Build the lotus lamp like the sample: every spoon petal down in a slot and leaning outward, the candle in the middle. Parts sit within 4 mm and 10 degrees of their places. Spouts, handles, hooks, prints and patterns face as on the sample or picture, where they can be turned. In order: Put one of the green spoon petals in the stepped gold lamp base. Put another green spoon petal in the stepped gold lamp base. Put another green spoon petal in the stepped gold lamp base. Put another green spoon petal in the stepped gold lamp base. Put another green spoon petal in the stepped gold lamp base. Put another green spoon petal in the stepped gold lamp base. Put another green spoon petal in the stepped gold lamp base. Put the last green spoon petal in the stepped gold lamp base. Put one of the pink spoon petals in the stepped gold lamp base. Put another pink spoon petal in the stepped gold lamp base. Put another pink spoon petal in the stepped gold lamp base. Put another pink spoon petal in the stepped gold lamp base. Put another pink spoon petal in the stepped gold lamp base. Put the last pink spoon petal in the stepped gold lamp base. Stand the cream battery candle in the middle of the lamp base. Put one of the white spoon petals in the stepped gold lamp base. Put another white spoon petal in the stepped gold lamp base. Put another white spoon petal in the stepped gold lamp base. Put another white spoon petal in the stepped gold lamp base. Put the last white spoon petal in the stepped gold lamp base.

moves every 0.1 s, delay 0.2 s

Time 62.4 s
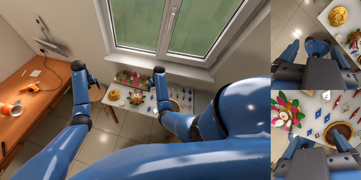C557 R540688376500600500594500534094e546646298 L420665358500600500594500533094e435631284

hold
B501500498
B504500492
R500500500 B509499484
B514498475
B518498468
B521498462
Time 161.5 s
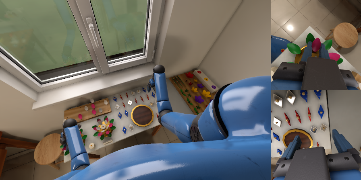C557 R540689376500600500594500534094e546646298 L378718267466580451418501558024e442654232

hold
hold
L500500500500499500513
hold
hold
hold
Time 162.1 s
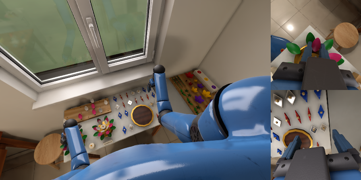C557 R540689376500600500594500534094e546646298 L378719267466580450418501557024e442654232

hold
hold
L500494500500501500500
L501485501
L503477509502507499500
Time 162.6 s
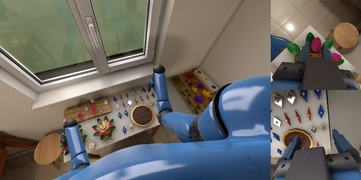C557 R540689376500600500594500534094e546646298 L378718267466580451418501557037e442654232

L508472521504519497500
L512477532505527494500
L515490538505532492500
L516499540505534492500
L517501541505535491500
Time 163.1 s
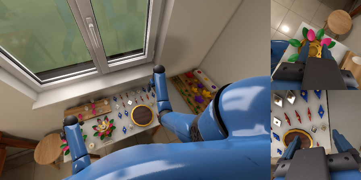C557 R540689376500600500594500534094e545646298 L382707280458586471445501584037e445654227

L518501541503535490500
L518502540502534489500
L519502539501534489500
L520501539499535490500
L520500538498535490500
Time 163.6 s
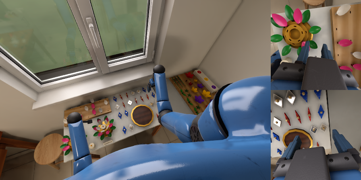C557 R540689376500600500594500534094e546646298 L392708303467594502509501600037e445654229

L520500538497534490500
L520500537495534491500
L519500535494535491500
L519500534493534492500
L519501534492534493500
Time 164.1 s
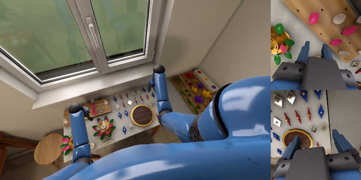C557 R540689376500600500594500534094e546646298 L402708322487599509564501577037e440653240

L516503528493529495500
L510507519495519497500
L505508509498510499500
hold
L500500499500501500500
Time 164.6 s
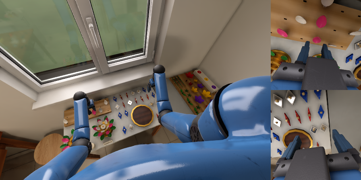C557 R540689376500600500594500534094e546646298 L410711336500600500594500535037e435646260

hold
hold
L500506500
L500512501500499501500
L500516501
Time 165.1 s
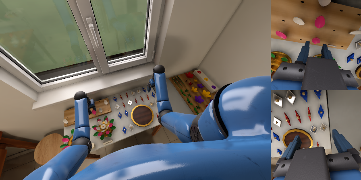C557 R540689376500600500594500534094e546646298 L410712336500600500594500534037e435646261

L500518500500500501497
L500517499
L500512500
L500506500
L500501500500499500497
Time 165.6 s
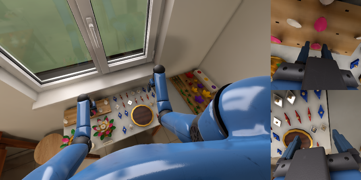C557 R540689376500600500594500534094e546646298 L410721337499600499594501535035e435645262

L500500499
L500500499500500500497
hold
L500500500500500500497
hold
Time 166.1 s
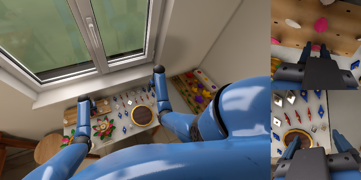C557 R540689376500600500594500534094e546646298 L410721337499600500594501535029e435645262

hold
L500500500500500500497
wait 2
L500500500500500500497
L500499500500500500508
L500497500500500500508
L500495500
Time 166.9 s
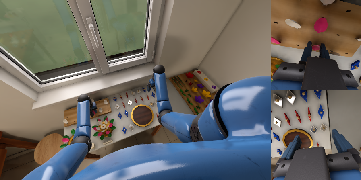C557 R540689376500600500594500534094e546646298 L410721337499600499594501535025e435645262

L500491501500500500508
L500486500
L500474498500502500500
L499464495500505500500
L497465484500516500500
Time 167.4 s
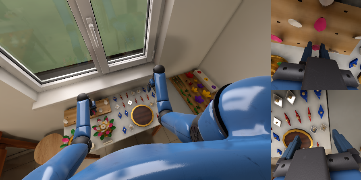C557 R540689376500600500594500534094e546646298 L411716336499600499594501535024e435646261

L495472472500527500500
L494484466501532499500
L493495464501535499500
L493500464500536500500
L493501464500535500500
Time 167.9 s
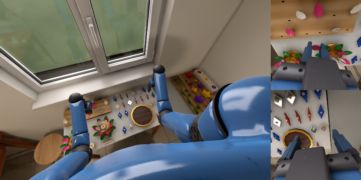C557 R540689376500600500594500534094e546646298 L408701324500600502600500493024e437651247

L494501464500535499500
L494500464500535499500
L493500464500535499500
L493500464500536499500
L494500464500536499500
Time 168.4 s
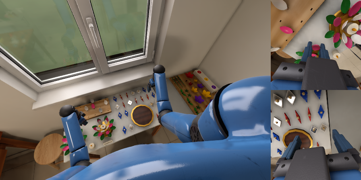C557 R540689376500600500594500534094e546646298 L405701304503600502573500432024e442654232

L494500464500535499500
L494501463500535499500
L494505465499534499500
L494515472499528500500
L496525480500521500500
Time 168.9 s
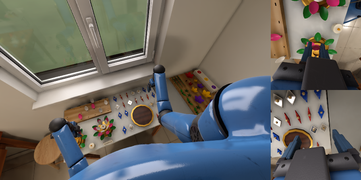C557 R540689376500600500594500534094e546646298 L401702284506600500515499401024e449654223

L498524489500511500500
L499517497
L500508500
hold
hold
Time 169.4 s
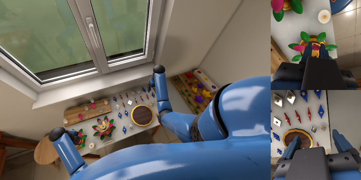C557 R540689376500600500594500534094e546646298 L400712277506600498489499401024e451654220

hold
hold
L500504500501499499500
L500508500502497499500
L500509500
L500508500501499500500
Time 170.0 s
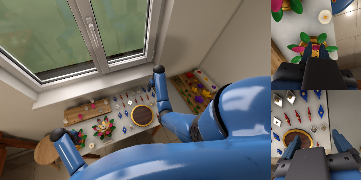C557 R540689376500600500594500534094e546646298 L400714277507600499490500400024e451654220

L500508500
L500507500
L500504500
hold
hold
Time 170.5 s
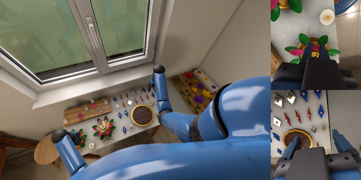C557 R540689376500600500594500534094e546646298 L400718277507600501492501400024e452654220

L500499499500500500513
hold
L500500500
hold
hold
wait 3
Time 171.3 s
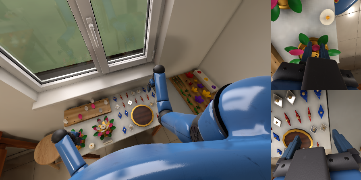C557 R540689376500600500594500534094e546646298 L400718277507600501492501400024e452654220

L500498500
L500491500
L501483503500498500500
L502476513500489499500
L503472525500480498500
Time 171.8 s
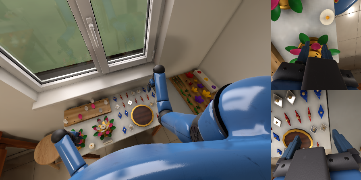C557 R540689376500600500594500534094e546646298 L400715277507600501493501400037e452654220

L503480536500473498500
L504492541500469498500
L504498542500467498500
L504499543501467498500
L504499542502467498500
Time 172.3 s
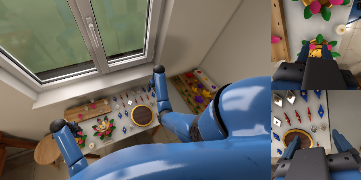C557 R540689376500600500594500534094e546646298 L401706294509600504538501407037e443654229

L504499542502467498500
L503500542501467498500
L503500542501466499500
L503499543502466499500
L503499543503467499500
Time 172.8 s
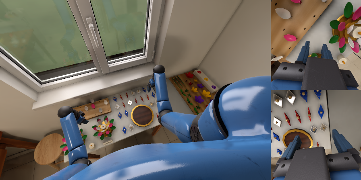C557 R540689376500600500594500534094e546646298 L403706318507599511585500448037e437652243

L503499542503467499500
L503500541502467500500
L502501541502467500500
L502504538502469500500
L502509525502479500500
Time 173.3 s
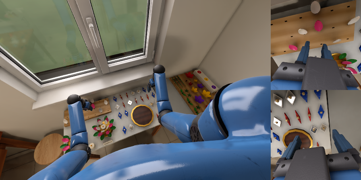C557 R540689376500600500594500534094e546646298 L405706339499599516600500503037e434648256

L501513511501491500500
L500509502
hold
hold
hold
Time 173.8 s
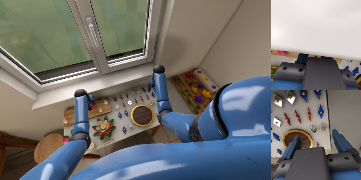C557 R540689376500600500594500534094e546646298 L405711351494598517594500534037e433643265

L500506500500499500500
L500512500500499501500
L500516500
L500519500499499501497
L500517500
